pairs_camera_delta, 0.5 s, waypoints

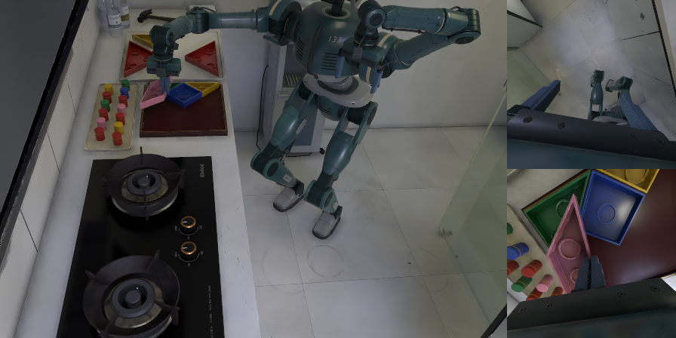R -314 -284 1674, -6 74 68, 99 11 -3, 3. L 306 -262 1396, -6 74 67, -78 -45 43, 110. Base. Camera 1021, 6 -74 -67

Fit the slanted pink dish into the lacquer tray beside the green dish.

R: position x=-5 y=+44 z=-31 rotation rx=+0.5 ry=-9.1 rz=-8.1 grip=-3 | L: position x=+0 y=+0 z=+0 | base forward=+0 left=+0 turn_left=+0.0
